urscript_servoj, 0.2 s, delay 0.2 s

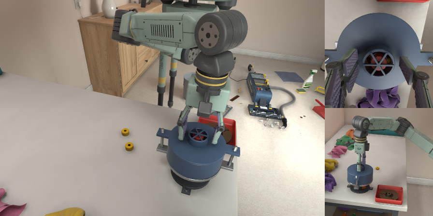R joints 28 114 -82 84 -67 100 57, 736 163 153, 0 0 -100, -4 100 0, 69. Torso joints 515. Base. Camera 1104 176 489, -77 -23 -59, -32 95 4
servoj([0.4950, 1.9842, -1.4235, 1.4718, -1.1676, 1.7441, 0.9997])
rq_move(109)
set_torso([0.515])
set_base([0.000, 0.000, 0.0000])

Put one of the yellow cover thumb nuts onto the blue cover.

servoj([0.5186, 1.9723, -1.3277, 1.4503, -1.1847, 1.8396, 0.4853])
rq_move(167)
set_torso([0.514])
set_base([0.000, 0.000, -0.0001])
